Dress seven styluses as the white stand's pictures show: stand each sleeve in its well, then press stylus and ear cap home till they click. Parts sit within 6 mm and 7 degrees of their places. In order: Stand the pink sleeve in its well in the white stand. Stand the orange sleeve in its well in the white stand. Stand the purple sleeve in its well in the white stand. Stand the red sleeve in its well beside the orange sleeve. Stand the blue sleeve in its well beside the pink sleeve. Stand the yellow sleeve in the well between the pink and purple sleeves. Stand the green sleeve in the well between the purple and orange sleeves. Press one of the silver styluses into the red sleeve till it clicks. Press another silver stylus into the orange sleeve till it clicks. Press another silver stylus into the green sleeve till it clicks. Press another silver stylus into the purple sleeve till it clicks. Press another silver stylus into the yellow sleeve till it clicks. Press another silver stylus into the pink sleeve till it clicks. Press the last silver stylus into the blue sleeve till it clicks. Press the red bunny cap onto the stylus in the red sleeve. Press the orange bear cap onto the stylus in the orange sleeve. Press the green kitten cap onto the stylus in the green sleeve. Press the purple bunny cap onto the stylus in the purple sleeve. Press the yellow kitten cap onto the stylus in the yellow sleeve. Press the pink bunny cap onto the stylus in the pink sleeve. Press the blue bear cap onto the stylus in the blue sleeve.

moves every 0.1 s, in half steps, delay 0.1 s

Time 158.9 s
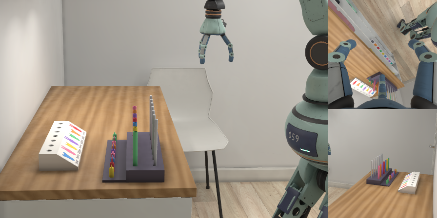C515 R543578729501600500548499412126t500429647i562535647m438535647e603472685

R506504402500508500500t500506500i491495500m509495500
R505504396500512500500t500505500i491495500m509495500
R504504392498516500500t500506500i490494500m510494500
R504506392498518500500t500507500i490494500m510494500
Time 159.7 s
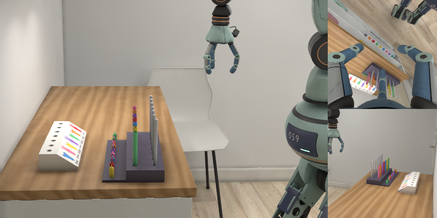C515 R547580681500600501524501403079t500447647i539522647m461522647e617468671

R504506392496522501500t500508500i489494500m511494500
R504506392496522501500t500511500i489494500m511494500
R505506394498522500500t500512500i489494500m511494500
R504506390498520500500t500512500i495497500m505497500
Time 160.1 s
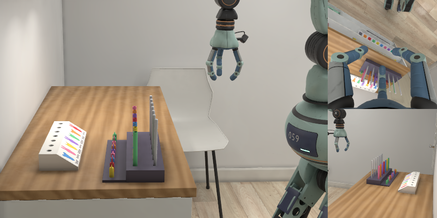C515 R548582658500600501507501400053t500459647i527516647m473515647e617468670

R506508390498516500500t500512500i495497500m505497500
R506508392498514498500t500513500
R504506402496510499500t500505498i492495497m508495497
R502504417496506501500t500516493i477487488m523487488
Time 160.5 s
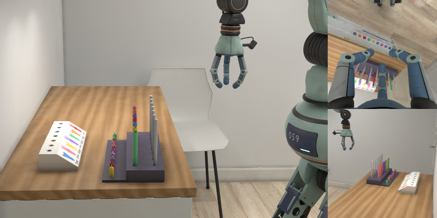C515 R549583638500600501498501400037t500472647i522513647m478513647e614469667

R502504441498504500500t500506498i492496497m508496497
R501504464t500515495i486492492m514492492
R501502482t500495503i508504505m492504505
R501500492t500494504i512507506m488507506
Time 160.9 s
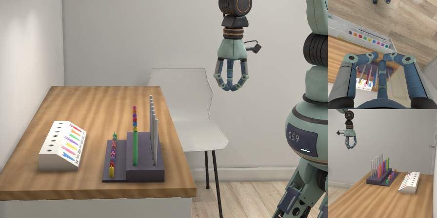C515 R550584626500600501495501400006t500484642i507504640m493504640e610470663

hold
hold
hold
B504499496
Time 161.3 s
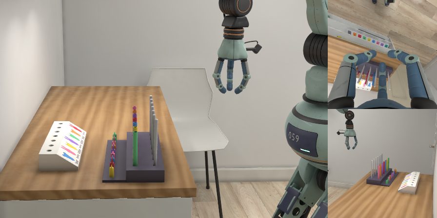C515 R550584626500600500495500400032t500475647i520512647m480512647e610470663

Ri501500500 B513498487
B526495475
B539493463
B549490453
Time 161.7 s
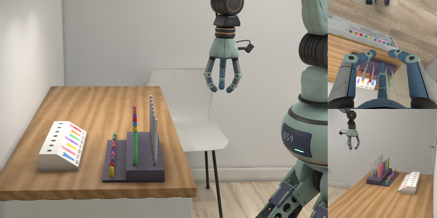C515 R538583629500600500488500401033t500475647i521512647m479512647e600470661

R494502499 B556488446
B559487442
B560487441
B558487443
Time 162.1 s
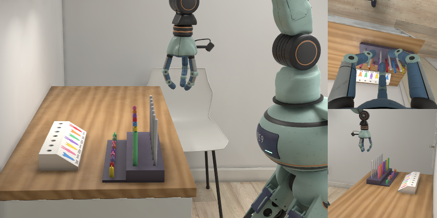C515 R505584638500600500471500404033t500475647i521512647m479512647e572470660

B554488447
B546490454
B536493464
B525496476
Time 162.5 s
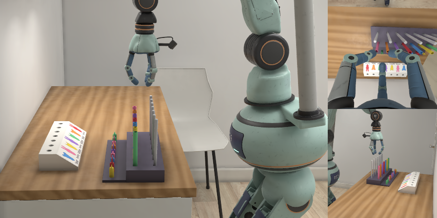C515 R480584651500600500458500409033t500475647i521512647m479512647e550470662

B512498489
hold
hold
hold
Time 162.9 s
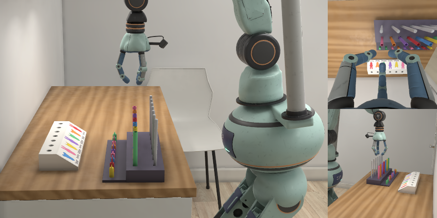C515 R478584653500600500456500410033t500475647i521512647m479512647e547470663

hold
hold
hold
hold
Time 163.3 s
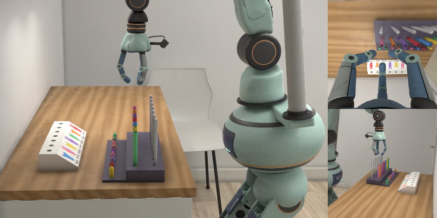C515 R477584653500600500456500410033t500475647i521512647m479512647e547470663

R500510500
R496522501
R494540503
R494554503500498500500
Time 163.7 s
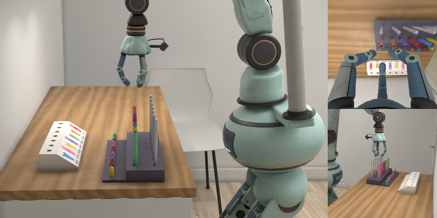C515 R477589653500600500456500410033t500475647i521512647m479512647e544472662

R496554503
R498546500500498500500
R500532500
R500518500
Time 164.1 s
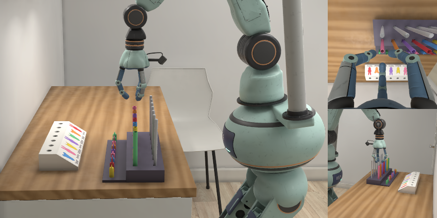C515 R476599653500600500457500410033t500475647i521512647m479512647e537474662

hold
R500502500
hold
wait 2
R502518500t500506500i495497500m505497500
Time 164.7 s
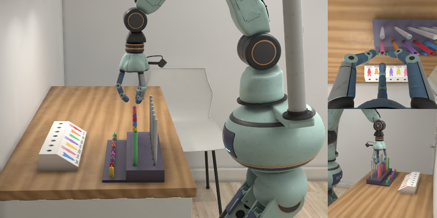C515 R476600653500600500457500410033t500475647i521512647m479512647e536475662

R502534500
R502540500t500506500i495497500
R500536500t500506500i495497500m505497500
R500526500t500506500i495497500m505497500
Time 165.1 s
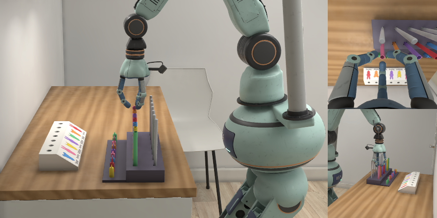C515 R477607653500600500457500410022t500481647i517509647m484510647e531477661

R500516502t500506500i495497500m505497500
Rt500506499i495497499m505497499
R500502500t500506499i495497499m505497499
Rt500501499i499499499m501499499
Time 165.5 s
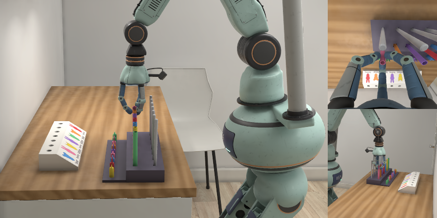C515 R477610654500600500457500410010t500488647i512507647m489507647e529478661

R500498500t500504498i494497497m506496497
R500486500t500508495i489494493m511493493
R500474500t500511494i486492491m515492491
R502458500i487493492
